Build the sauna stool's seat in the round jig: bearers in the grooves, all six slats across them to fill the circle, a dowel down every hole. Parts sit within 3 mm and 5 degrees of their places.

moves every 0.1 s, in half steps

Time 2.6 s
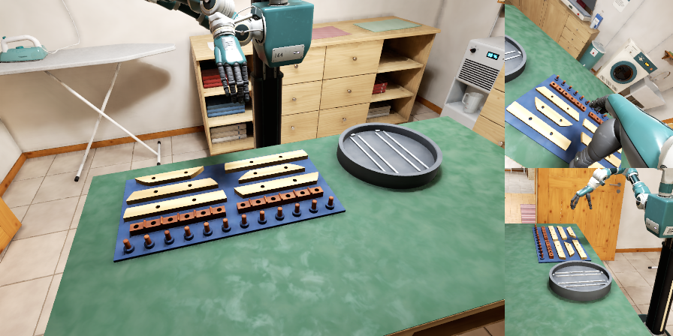C537 R493577448500600501529501404096t515488623i521606624m504606625r487607622l472604602e421516523

R502498502
B504500499
B515498495
B529497490
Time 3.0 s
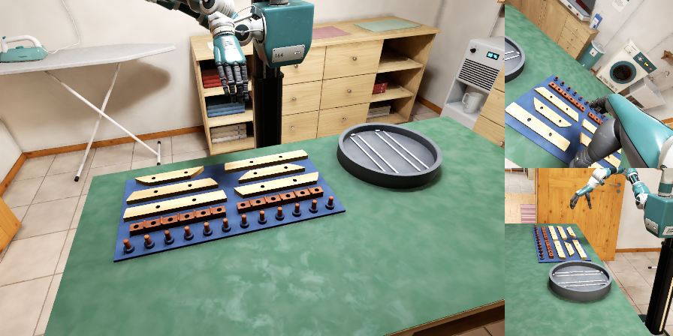C537 R492577446500600500528500404096t515488623i521606624m504606625r487607622l472604602e422516521

B540495487
B545495486
R504502498 B543494486
B535496488
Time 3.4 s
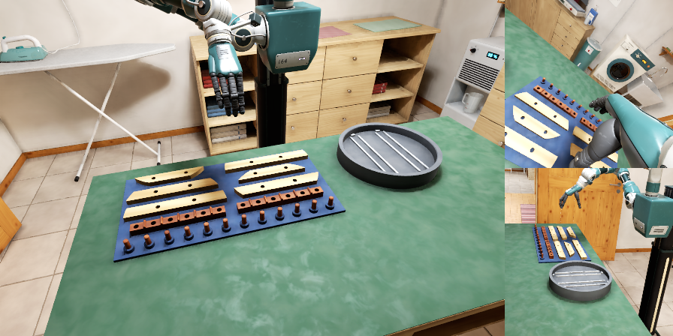C537 R491578430500600501525501403096t515488623i521606624m504606625r487607622l472604602e423516509

B522497493
hold
hold
hold
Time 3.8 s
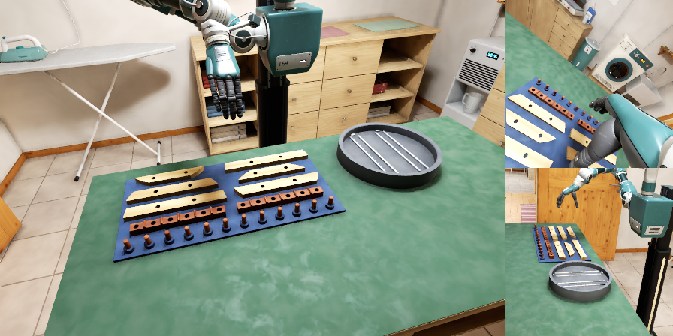C537 R490577425500600501524501403096t515488623i521606624m504606625r487607622l472604602e422516505

hold
hold
hold
hold
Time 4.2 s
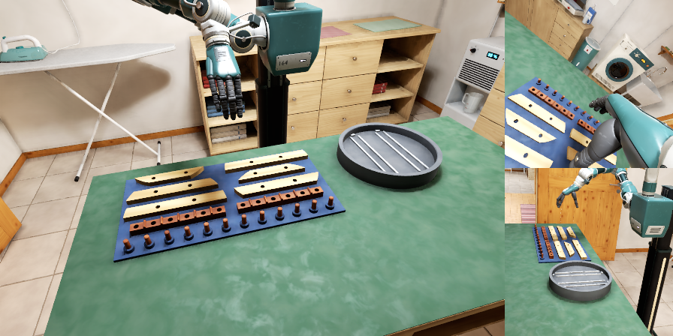C537 R490577426500600501524501403096t515488623i521606624m504606625r487607622l472604602e423516505

hold
hold
hold
Ri501500500m501500500r500484501l500495502
Ri502500500r500456492l502471507
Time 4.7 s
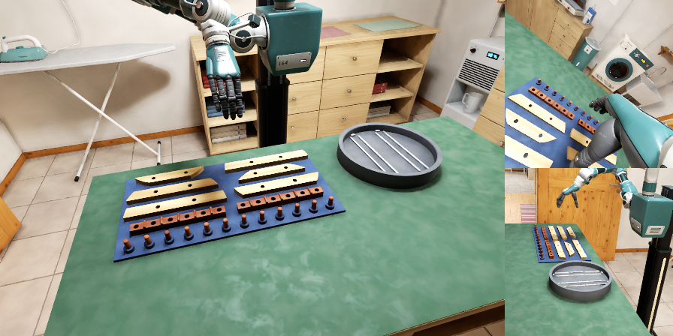C537 R490577426500600501524501403096t515488623i521606624m504606625r487603622l472603603e423516505

Ri502500500m502500500r502438465l506442491
Rr503452448l507442463
Rr502478457l505467455
Rr501497480l501493467
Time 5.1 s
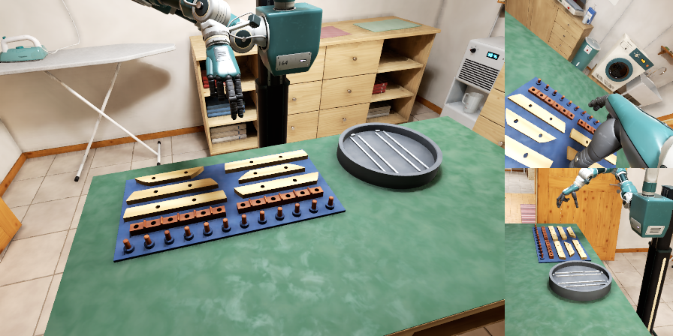C537 R490577426500600501524501403096t515488623i523606624m506606625r490539574l479538573e423516505

Rr500500495l500500489
Rr500500498l501500498
R500498502r500501497l500500498
R492498502500502500500r500501497
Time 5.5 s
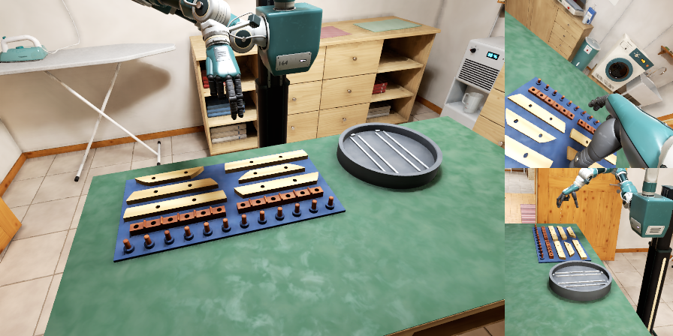C537 R490577426500600501524501403096t515488623i523606624m506606625r490540568l479539562e423516505

R480498503498506500500r500500498l500500498e479532509
R470498504498508498500r500500499e467554512
R464500506498508498500e461572512
R462502506500508498500e461584510
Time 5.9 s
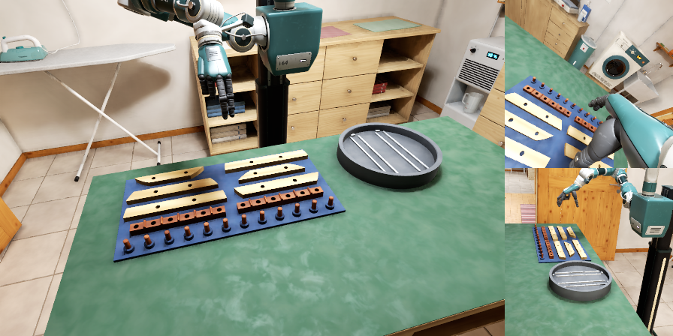C537 R484577426502600500519500402096t515488623i523606624m506606625r490540566l479539560e417525507

R464506504500508498500e464598502
R474510505500508496500e470610492
R486514503e479618479
R502516500502502498500e490616463
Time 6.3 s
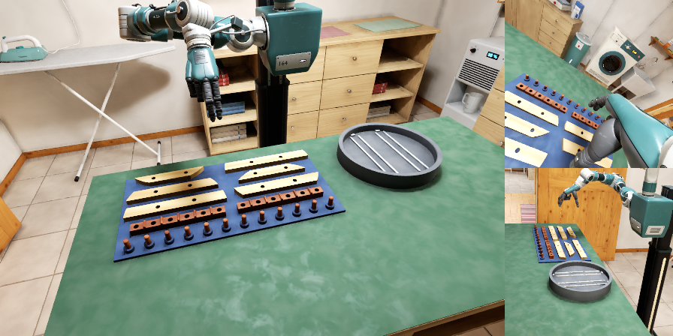C537 R478579426504600500515499401096t515488623i523606624m506606625r490540566l479539560e411546506

R516512497504498500500e503608448
R528508496502494502500e518594439
R538502494500492504500e526576437
R542496494500492504500
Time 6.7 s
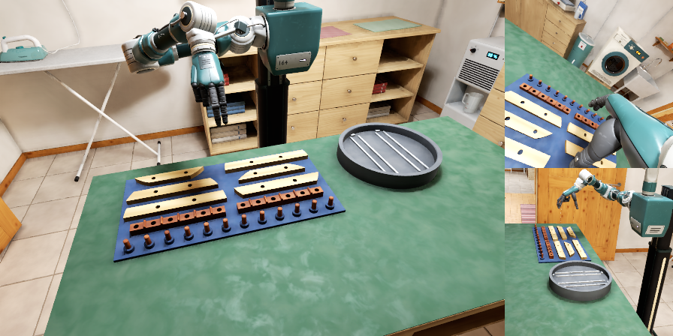C537 R482581425504600501518500402096t515488623i523606624m506606625r490540566l479539560e414566493

R542492496500492504500
R538490498500492506500
R530490502498492506500
R520492501
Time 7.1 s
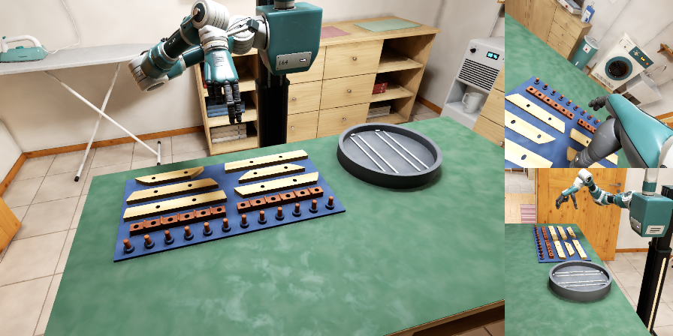C537 R490580424501600500523500403096t515488623i523606624m506606625r490540566l479539560e422574482

R510496503
hold
hold
hold
R504498502
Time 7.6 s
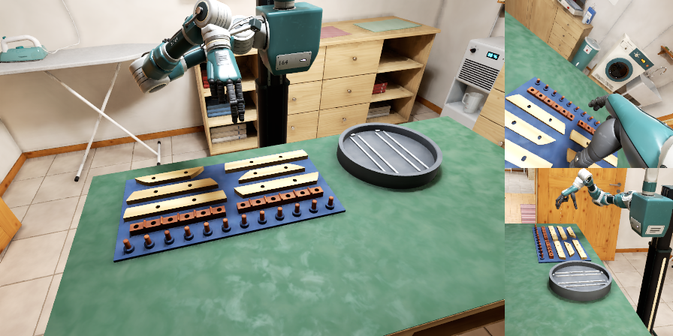C537 R490579424500600500524500403096t515488623i523606624m506606625r490540566l479539560e422575480

R504498504
R504498506
R504498506
hold
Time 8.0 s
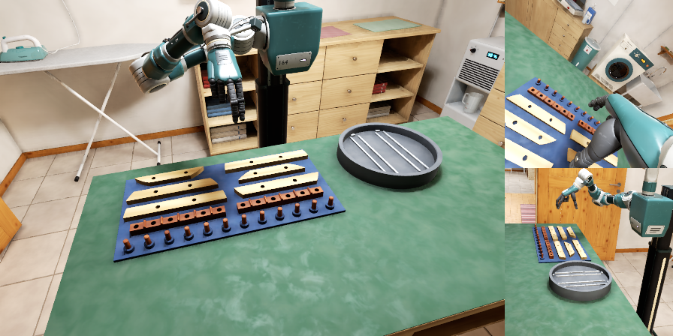C537 R491579425500600500524500403096t515488623i523606624m506606625r490540566l479539560e422575480

hold
R504500500i500498501
R514512493t500506501i500491501m500494500
R527530482t500511501i500486501m500488500
R544554466t500511501i501488500m500488500
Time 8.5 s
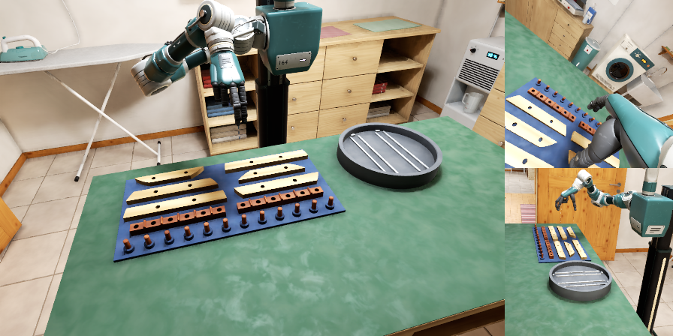C537 R493582423500600500524500403090t515494624i523596626m506600625r490540566l479539560e424577478

R557572453t500512500i501490500m500488500
R565582448t500513500i500489500m500488500
R567584448t500513500i500488500m500488500
R567582450t500513500i500489500m500488500
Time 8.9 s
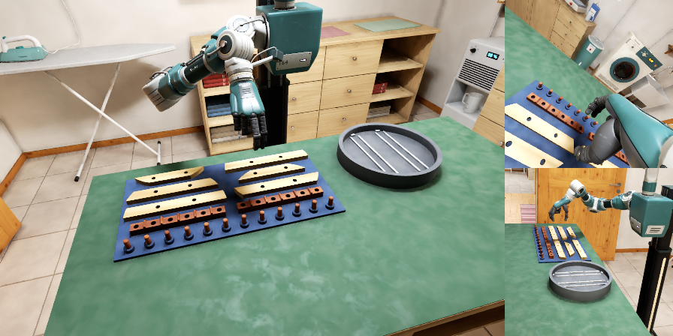C537 R503596414500600501524501403063t515507624i524584626m506587625r490540566l479539560e434587471

R565582452t500511500i500489500m500488500
R559584455t500510500i500495500m500493500
R548586461t500502500i500496500m500495500
R534584474t500502500m500497500
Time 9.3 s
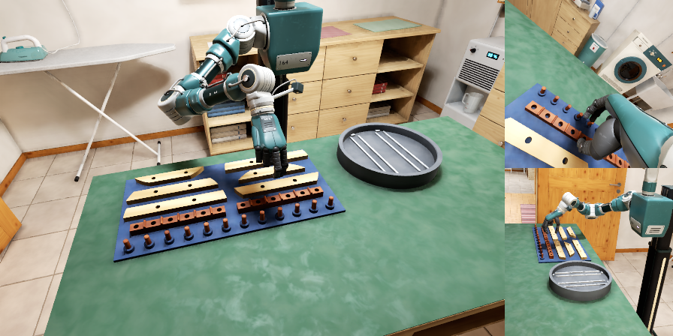C537 R516613404500600501524501403038t515520624i524573626m506574625r490540566l479539560e444596466

R521582485t500502499i500497499l500500499
R510570495t501512497i499493498m500494498r500500498l500501498
R504554498t500501500i500499500m500499500r499500500l500501500
R502530502t500507499i500497500m500496499r500500499l500500499
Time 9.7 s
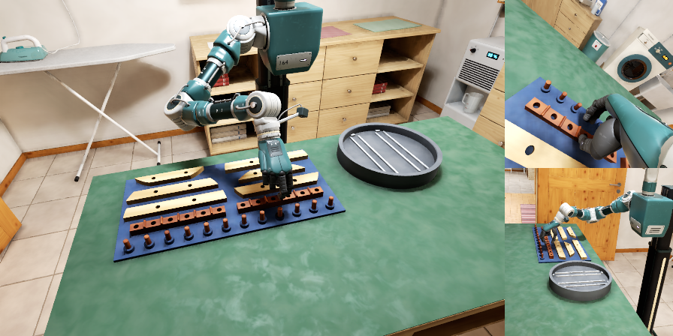C537 R520629401500600500524500403026t516527623i523567624m506569624r490540565l478539559e446602469

Rt499495502i500504501m500502501r500500501l500500501
hold
R500498502
Rt500498500
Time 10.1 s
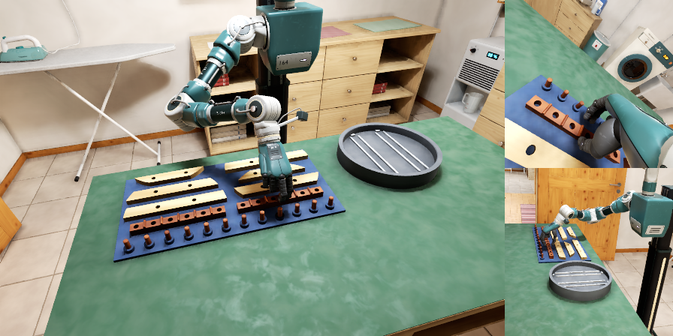C537 R520631401500600500524500403033t515523625i523571625m506571625r490540566l478539560e446603469

Rm500501500
hold
R504502504
R508506508502500502500
R508514508
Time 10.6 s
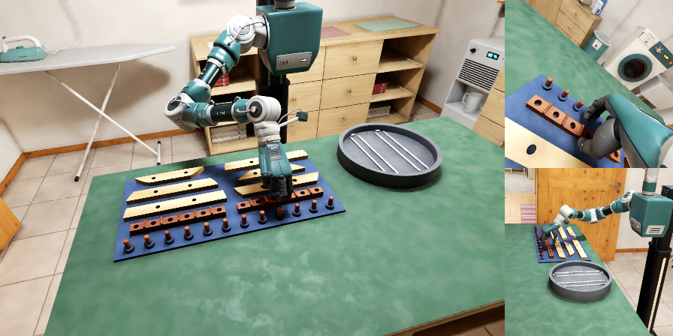C537 R520631401500600500524500403034t515522624i523571625m506571625r490540566l478539560e446603469

R504520504
R500524502
R500520502
R502512502
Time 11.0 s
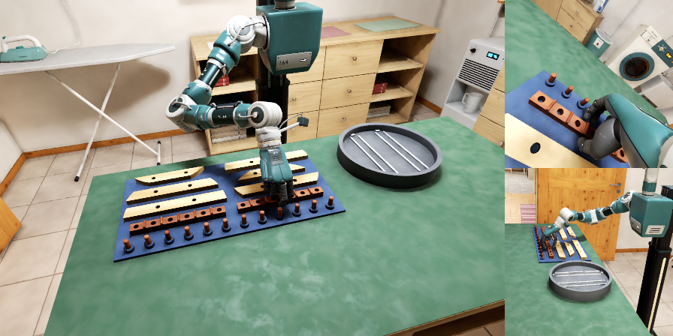C537 R520636401499600501524501403034t515522624i523571625m506571625r490540566l478539560e447604470

hold
R502500502
hold
hold
Rt500505500i500495500m500495500e494494498
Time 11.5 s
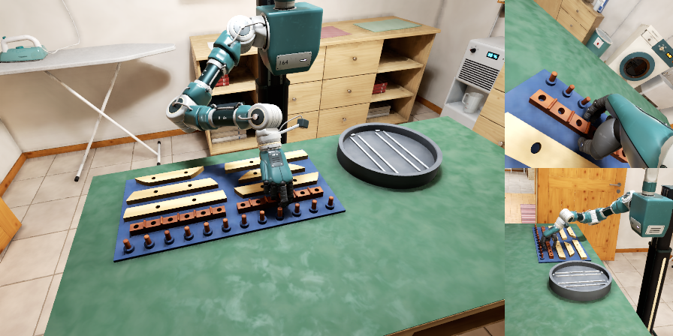C537 R520637401499600501524501403034t515522624i523571625m506571625r490540566l478539560e447605470

R502500502
Rt500505500i500495500m500495500
Rt500504500i500495500m500495500
R500500502t500504500i500495500m500495500
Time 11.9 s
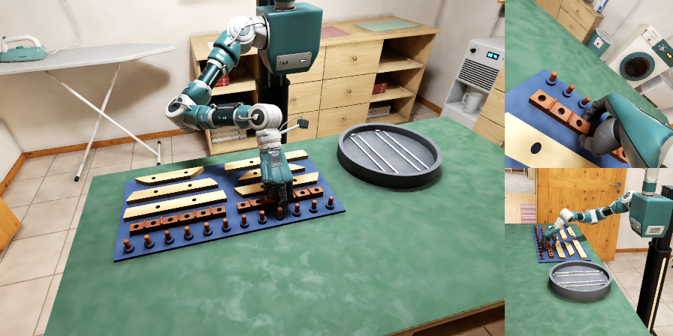C537 R520637401499600501524501403023t515528624i523566625m506566625r490540566l478539560e446604470

Rt500504500i500495500m500495500
Rt501506499i500498499m500498499
Rt501512496i499495498m500496497r500500497l501500498
Rt502518494i499493497m500493496
Rt501516495r500500497l501501497
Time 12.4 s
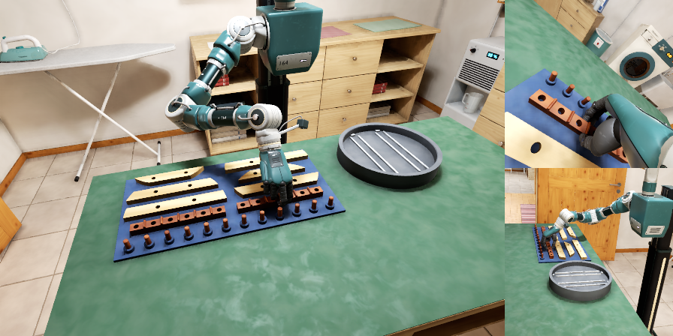C537 R520637401499600501524501403019t515530624i523564625m506564625r490540564l479539558e446604470

R502494502t501516495i499491497m500491497r500500497
R502472502l501500498
R504446502i499491498r500500497l500500498
R510420507500498500500
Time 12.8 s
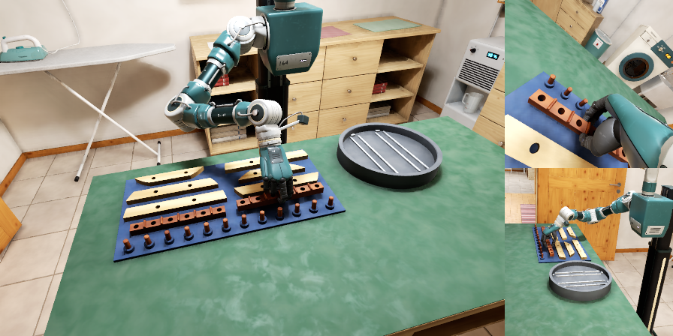C537 R520632401499600501524501403019t515530624i524564625m507564625r490540561l479540555e446603469

R519412513500492500500m499492497r500501497l500500498
R545422525500480500500
R568446536502470502500t502517495r500501497l500501498
R586472545504464502500
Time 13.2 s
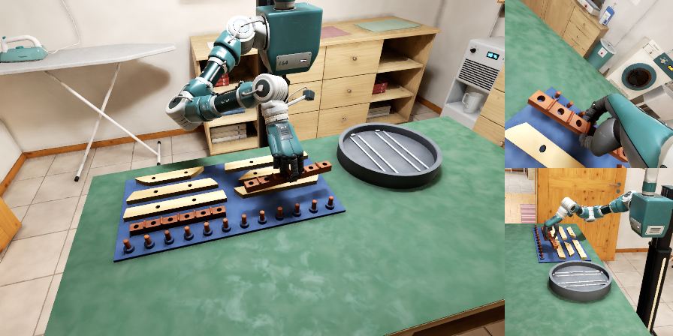C537 R526619404499600501532501405019t515530624i524563625m506564625r490541558l479540553e451599463

R591488549504460502500
R591498551504458502500r500501499l500501498
R591500549502460502500
R591500549502460500500
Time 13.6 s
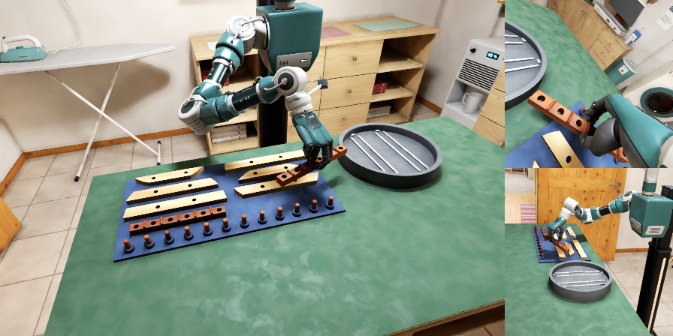C537 R546616415497600503560505420019t515530624i524563625m506564625r490542556l478542551e461600458

R593498549502460500500
R593498549502460502500
R593498549502460502500e565494476
R593500551502460502500
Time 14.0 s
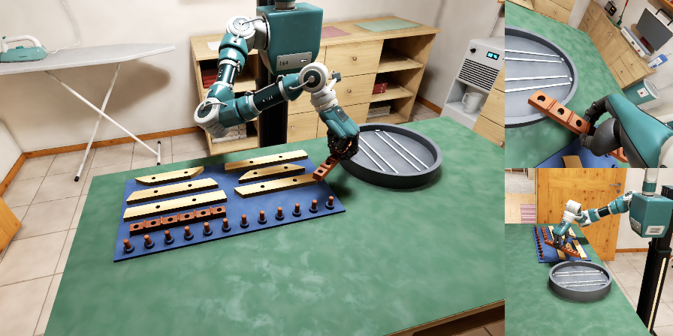C537 R565616425494600503580507440019t515530624i524563625m506564625r490542556l478542551e474600453

R591498551502460502500
R591498549502460502500
R591498549502460502500
R593500551502460502500
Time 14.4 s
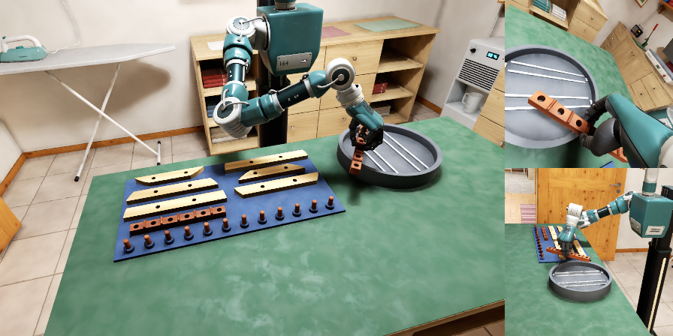C537 R583616434491600503593509465019t515530624i524563625m506564625r490542556l478542551e490599450

R593500551502460502500
R591498549500460502500
R591498549500460502500
R591498551500460502500
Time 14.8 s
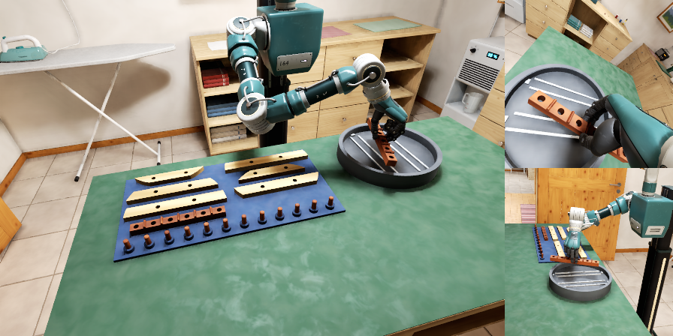C537 R601616444489599501599511492019t515530624i524563625m506564625r490542556l478542551e507596450

R591500551500460504500e586464507
R589506551500460504500e578444502
R582516545500464502500e566434500
R554532531500478500500e538454498
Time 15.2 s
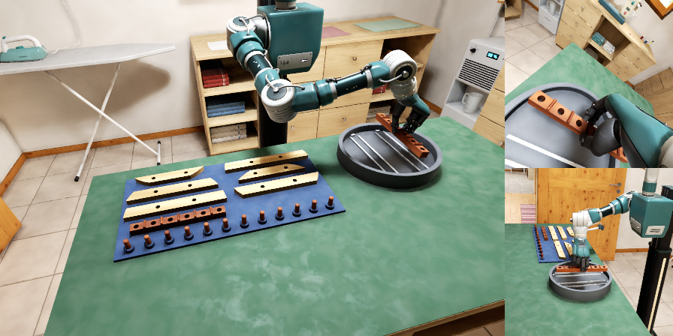C537 R619618454486599498597514520019t515530624i524563625m506564625r490542556l478542551e524586451

R523542513500490498500e512480497
R504532502500498498500
R498512500
hold
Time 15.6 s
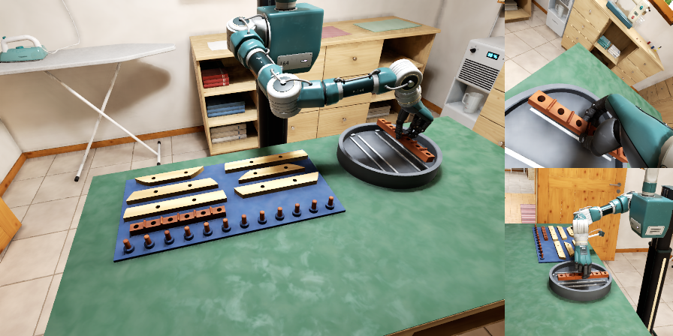C537 R622624455486599497596514524019t515530624i524563625m506564625r490542556l478542551e525584450

hold
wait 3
R498500502
hold
R498498502
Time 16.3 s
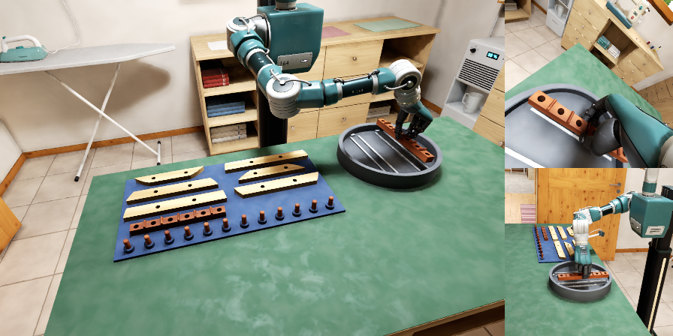C537 R622624455487599497596514524019t515530624i524563625m506564625r490542556l478542551e525584450

hold
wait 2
R500510500500502500500e498500500
R500520498e496496498
R500530496500502500500e496492496
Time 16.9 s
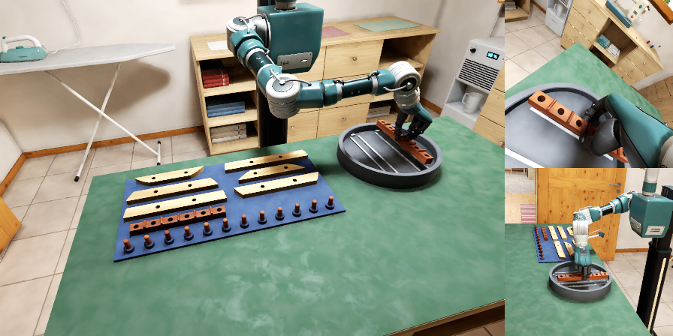C537 R622625455487599497596514523019t515530624i524563625m506564625r490542556l478542551e525584450

R500530498e496490496
R500526500e496490496
R500518502e498488496
R500512504e498488496
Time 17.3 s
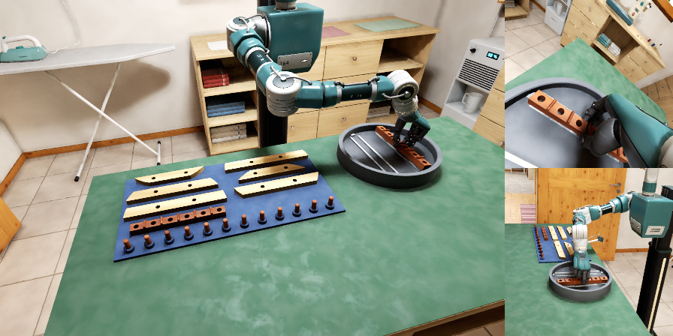C537 R622631454487599497596514523019t515530624i524563626m506564625r490542556l478542551e524581449

R500506508t503517495i498491497r499501500e498492498
R504506508e504492500
R510506507502500498500e506490500
R506504502505500484500
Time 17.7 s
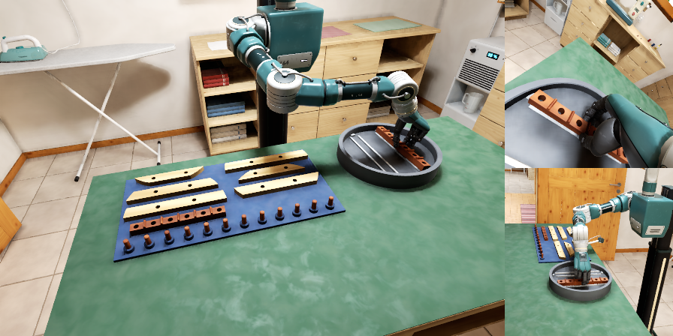C537 R623632455487599498597513523019t515529624i523563625m506564625r490543556l478542551e525579449

R496506498506500472500
R492502498505500476500
hold
hold
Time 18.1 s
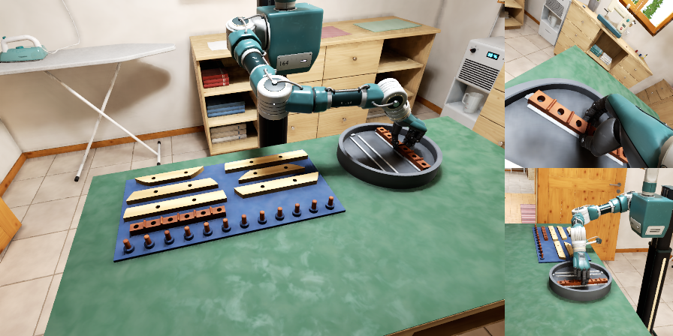C537 R622633455500600501597500523019t515529624i523563625m506563625r489543556l478542551e518583447

hold
hold
Rt501509498i500496499m500497499
R498498502t500499500i500499500m500499500
Ri500501500m500501500
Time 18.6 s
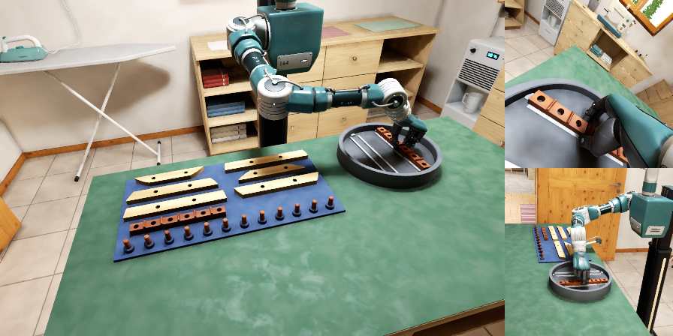C537 R623633455500600501597500523020t515528624i523563625m506564625r489543556l478542551e518583447

Rt500499500i500502500m500502500
Rt500499500i500502500m500502500
R500496502t500498500i500503500m500503500
R500474502t500495500i500505500m500506500r500499502l501499503
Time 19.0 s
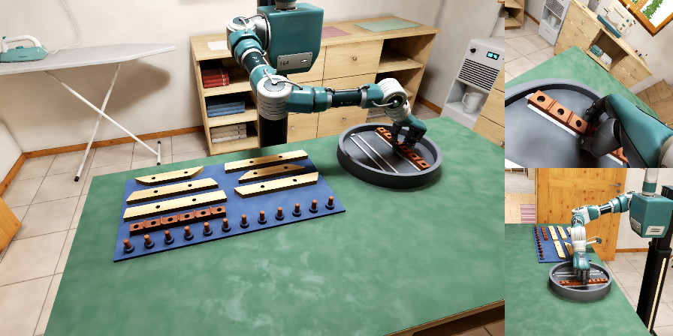C537 R622632455500600501597500523025t515526624i523566625m506566625r489543556l478542551e517583447

R496448502t500496500i500505500r500498506l500499503
R482426495500504500500r500499505l501498506
R461422488500510500500i500502500l500499504
R429444474500518500500r500500502l500500503e427466476
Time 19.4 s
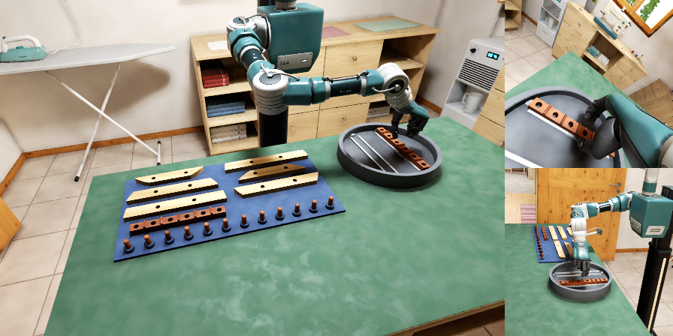C537 R619620453500600501598499520034t515522624i523571625m506571625r490541562l478540556e514577445

R406472465500524500500r500500502l500500502
R392492458500528500500
R392498458500530500500r500500502
R392500458500528502500l501500501
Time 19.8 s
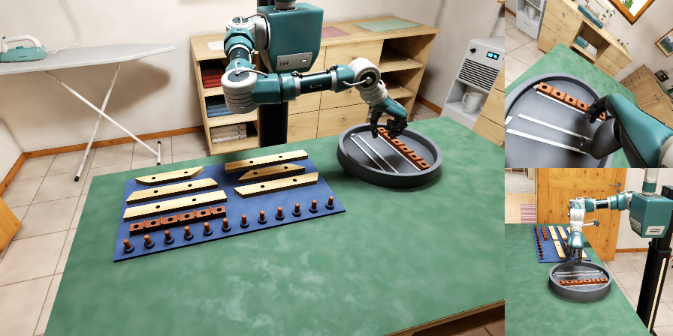C537 R599616445501600500600499501034t515522624i523571625m506571625r490541564l478540558e492575442

R392500458500528502500r500500502
R392500458500528502500r500499501e391494516
R394500458500528502500l500499501e395492522
R394500458500528502500r500499501e398492528
